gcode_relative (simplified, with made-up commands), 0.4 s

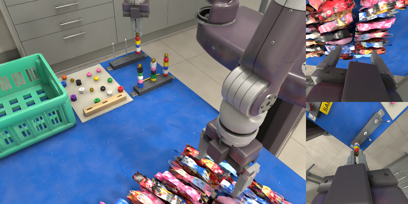R 209 -440 119, 0 0 -100, 78 -62 0, 13. L 373 179 107, 0 0 -100, 0 -100 0, 94. Base. Camera 650 329 566, -41 -61 -68, -83 56 0

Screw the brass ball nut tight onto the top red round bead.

T1 G91 G1 X-0.6 Y0.0 Z0.0 A-0.1 B0.1 C-47.5 S9.5
